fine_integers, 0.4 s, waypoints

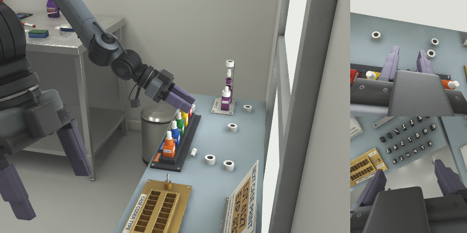R 379 -274 271, 34 0 -94, 0 -100 0, 94. L 281 314 129, 84 24 -50, 26 -97 -2, 36. Base. Camera 713 -544 586, -43 78 -46, 87 49 1
37939,-27441,27136,30893,-21,5458,9400,28087,31377,12882,-25731,-3261,-14895,3569,0,0,0

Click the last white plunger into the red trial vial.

37901,-27453,27117,30893,-21,5461,9400,31406,28227,11246,-29143,-3366,-8559,3569,-2,-42,1
